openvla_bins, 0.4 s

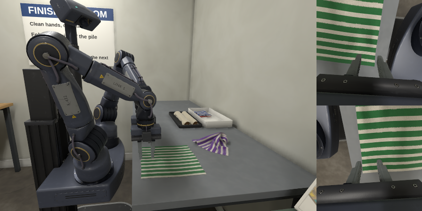R -46 195 664, 1 97 23, 99 -5 14, 35. L -67 165 796, 1 97 23, -99 4 -15, 36. Base. Camera 401, 1 -97 -22

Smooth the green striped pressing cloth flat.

128 128 128 128 128 128 82 128 128 128 128 128 128 84 128 125 128
